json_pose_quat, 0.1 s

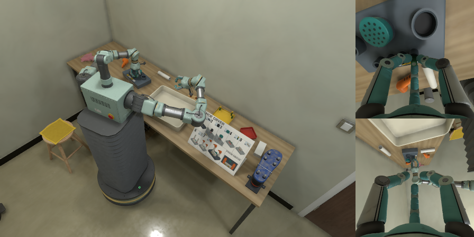R 443 -289 332, 23 78 -59, -66 57 49, 26, tips 0 -21 147, 18 10 147, -18 10 146. L 619 217 99, -1 2 -100, -14 -99 -2, 13, tips 0 13 146, 13 -8 147, -13 -8 147. Base. Camera -760 -811 1429, 61 25 -75, 43 -90 5
{"right": {"position": [0.443, -0.289, 0.332], "rotation": [0.258, -0.276, 0.847, 0.374], "gripper": 0.026, "thumb": [0.000, -0.021, 0.147], "index": [0.018, 0.010, 0.147], "middle": [-0.018, 0.010, 0.146]}, "left": {"position": [0.619, 0.217, 0.099], "rotation": [0.011, -0.997, 0.070, 0.007], "gripper": 0.013, "thumb": [0.000, 0.013, 0.146], "index": [0.013, -0.008, 0.147], "middle": [-0.013, -0.008, 0.147]}, "base": [0.000, 0.000, 0.000]}

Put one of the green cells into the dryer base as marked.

{"right": {"index": [0.019, 0.011, 0.147]}, "left": {"position": [0.618, 0.217, 0.099], "gripper": 0.024, "thumb": [0.000, 0.021, 0.146], "index": [0.019, -0.011, 0.147], "middle": [-0.019, -0.011, 0.147]}}
